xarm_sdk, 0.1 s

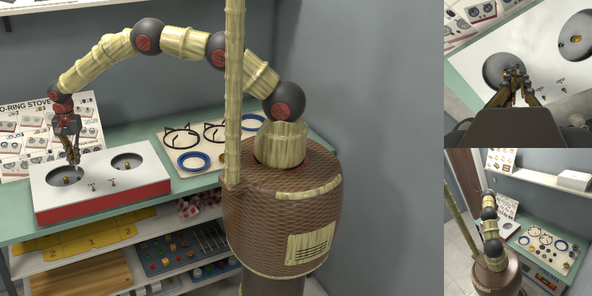R 513 589 141, 0 -1 -100, -40 -92 1, 7. Base. Camera -943 639 1079, 76 -34 -55, -40 -92 1
arm.set_servo_cartesian([513.1, 588.9, 141.3, 179.6, 0.1, -23.4])
arm.set_gripper_position(45)
base.move(0.0, 0.0, 0.0)

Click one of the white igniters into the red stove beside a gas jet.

arm.set_servo_cartesian([514.2, 588.9, 117.1, 179.8, 0.1, -23.2])
base.move(-0.1, -0.2, 0.0)
